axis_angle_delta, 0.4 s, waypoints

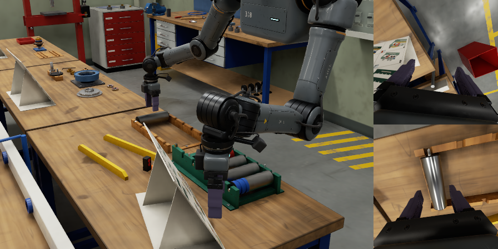R 153 -759 95, 0 0 -100, -6 100 0, 62. L 481 392 278, 0 0 -100, 57 82 0, 94. Base. Camera 924 1123 789, -42 -83 -36, -89 46 -1

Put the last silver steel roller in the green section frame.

right position: 0.0 0.0 -6.0
left position: 0.0 0.0 0.0
